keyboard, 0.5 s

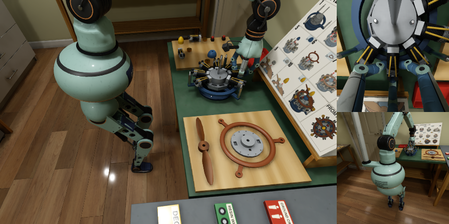R 268 472 621, -5 100 -2, 41 4 91, 21, tips 0 -20 146, 16 10 146, -15 8 145. Base. Camera 1342, -3 74 67, 100 4 0

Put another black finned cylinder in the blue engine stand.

> a1 f2 x14 thumb 0 -12 6 index 14 12 9 middle -11 6 6
